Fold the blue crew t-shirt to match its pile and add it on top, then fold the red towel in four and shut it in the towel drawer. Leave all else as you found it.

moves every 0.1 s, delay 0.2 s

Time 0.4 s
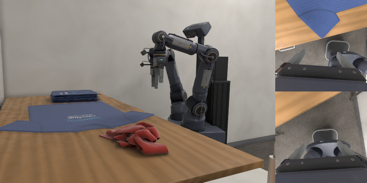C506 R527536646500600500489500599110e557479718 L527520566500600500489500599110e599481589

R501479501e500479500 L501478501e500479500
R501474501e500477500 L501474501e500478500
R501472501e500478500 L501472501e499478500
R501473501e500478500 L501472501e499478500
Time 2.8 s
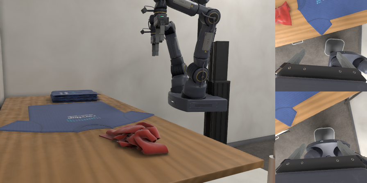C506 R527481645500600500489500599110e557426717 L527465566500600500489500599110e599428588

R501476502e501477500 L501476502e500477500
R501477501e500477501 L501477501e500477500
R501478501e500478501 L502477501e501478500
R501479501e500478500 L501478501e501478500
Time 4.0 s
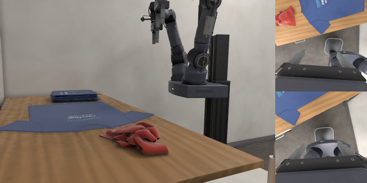C506 R527463645500600500489500599110e557406718 L527447566500600500489500599110e599408589

hold
B503501502
B511503507
B522506515
B534510523
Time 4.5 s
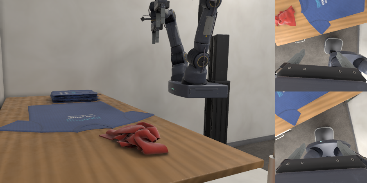C506 R526463645500600500488500599110e555406717 L527446565500600500488500599110e598408588

B545514530
B553517536
B558518539
B564520543
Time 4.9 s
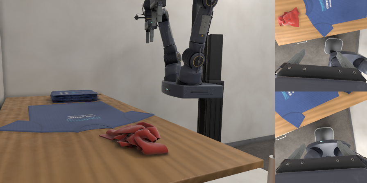C506 R511463631500600500480500598110e536406706 L518447552500600500480500598110e589408581

B566521545
B566522545
B565521544
B561520541
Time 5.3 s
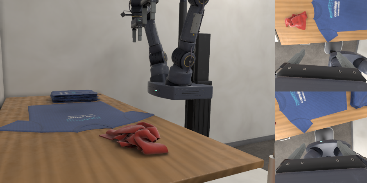C506 R491463609500600500468500595110e506406685 L508446531500600500468500595110e574408568

B556518538
B548515533
B538511526
B527508518
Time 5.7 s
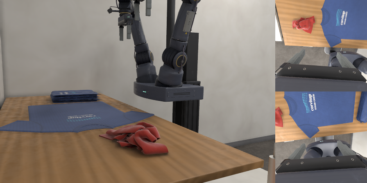C506 R476463586500600500458500591110e483406665 L502447511500600500458500591110e564408556

B515504510
hold
hold
hold
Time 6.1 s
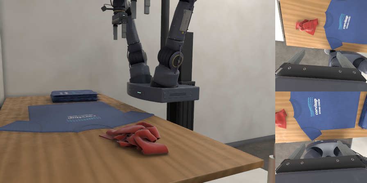C506 R473463579500600500455500589110e476406658 L501446505500600500455500589110e561408552

hold
hold
hold
hold
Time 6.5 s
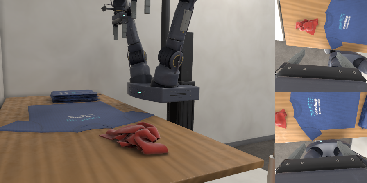C506 R472463579500600500455500589110e476406657 L500447505500600500455500589110e560408551

R497501506500498500500 L500501502500502500500
R492502512500496500497 L498504503500504500497
R487504519500494500500 L496508504500506500500
R483505524500492500494 L495511505500508500494
R479508529500490500500 L494514505500511500500
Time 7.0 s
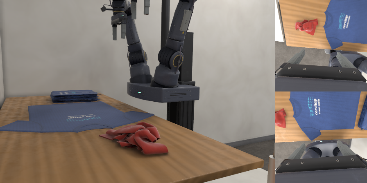C506 R470464582500600500452500587110e476406661 L500448505500600500458500591110e560408551

R474511533500488500491 L493518506500513500500
R473513535500486500500 L492520506500514500497
R473514536500485500496 L492522506500514500493
R473515536500485500500 L492523505500514501500
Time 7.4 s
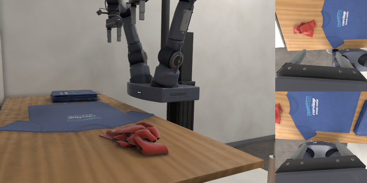C506 R461468593500600500439500579101e476406672 L497455507501600501473500596101e560408551

R474516534500486501497 L493524505500515501497
R474518534500486501500 L493525505500515500500
R474520534500485500496 L493527506499515500496
R475522533500484500500 L493527505499515500500
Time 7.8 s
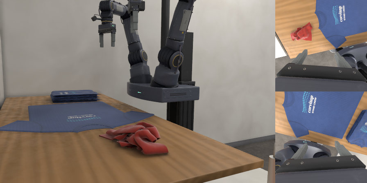C506 R450474607500600500424500565094e478407681 L493464508500600501494499600094e559408550

R476523533500484500497 L493528505500516501497
R477524532500484501500 L493530504500516501500
R476525531500484501496 L494532505500517500496
R478526528500484501500 L494532505500516500500
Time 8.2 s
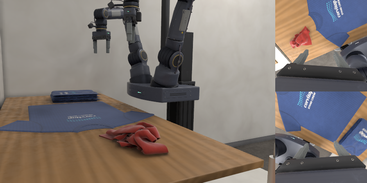C506 R439484621501600500411501546087e480407685 L490476510500600500516500599087e557408549

R479528528500484500496 L494533504500516500496
R481529526500484500500 L495533503500516500500
R481529525500484500497 L495533504500516501497
R482529523500484501500 L495534504500516501500
